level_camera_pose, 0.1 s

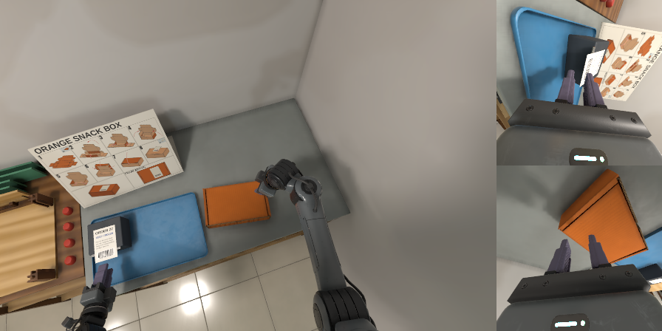R 47 838 259, -24 96 14, -39 3 -92, 36. L -481 886 -23, -25 53 81, -15 -85 51, 21. Base. Head 12 68. Camera 977, 0 93 38, 100 0 0
R512709315476596514461503408036 L380722244475553581485415551021 B500500500 E500500

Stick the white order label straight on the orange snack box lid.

L380722245475553581485415551021 E499500
